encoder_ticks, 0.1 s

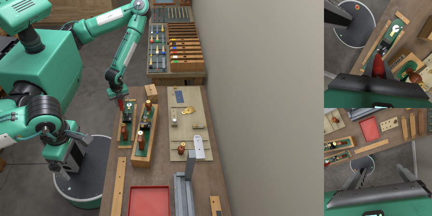R joints 14 118 9 118 125 -96 29, 376 -439 522, 0 0 -100, 0 -100 0, 110. L joints 109 21 -130 137 77 -55 -125, 334 92 178, 1 -1 -100, 86 50 0, 27. Torso joints 693. Base. Camera 687 -718 1116, -9 65 -76, 99 12 -1
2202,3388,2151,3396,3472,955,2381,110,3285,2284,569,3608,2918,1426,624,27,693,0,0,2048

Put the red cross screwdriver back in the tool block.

2201,3388,2152,3395,3473,955,2380,110,3282,2288,565,3609,2909,1431,609,0,693,0,0,2048
